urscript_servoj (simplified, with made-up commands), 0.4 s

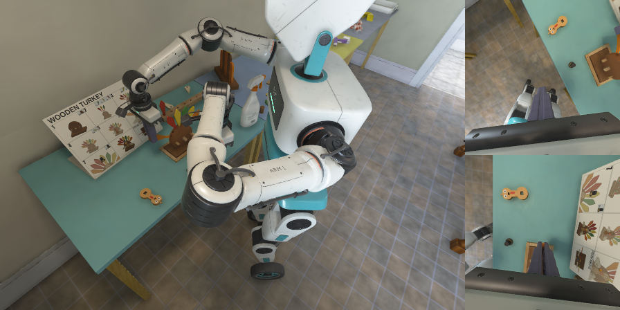R joints 104 5 -125 58 -59 73 -7, 571 -79 143, -2 -3 -100, 77 -64 0, 4. L joints 107 31 -94 126 -76 85 -57, 317 84 224, 0 0 -100, 50 -87 0, 0. Torso joints 401. Base. Camera 306 578 820, -6 -65 -75, -100 1 7
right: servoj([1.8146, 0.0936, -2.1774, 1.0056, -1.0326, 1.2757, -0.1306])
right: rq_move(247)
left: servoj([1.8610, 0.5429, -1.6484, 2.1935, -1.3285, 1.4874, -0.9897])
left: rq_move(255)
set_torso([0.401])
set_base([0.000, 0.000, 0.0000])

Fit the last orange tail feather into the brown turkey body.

right: servoj([1.8267, 0.1364, -2.1836, 1.0775, -1.0421, 1.2465, -0.1120])
right: rq_move(255)
left: rq_move(254)
set_base([0.000, 0.000, 0.0003])
